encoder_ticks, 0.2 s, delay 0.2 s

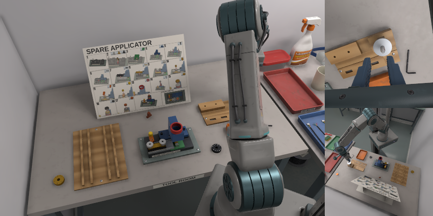R joints 56 41 -30 91 25 54 -29, 193 -546 953, 0 -1 -100, -91 -41 0, 27. Torso joints 539. Base. Camera 102 371 1677, 31 -62 -72, -90 -43 -2
2685,2520,1703,3081,2328,2663,1720,27,539,0,0,2048

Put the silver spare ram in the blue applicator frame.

2702,2541,1707,3052,2330,2676,1715,27,539,0,0,2048
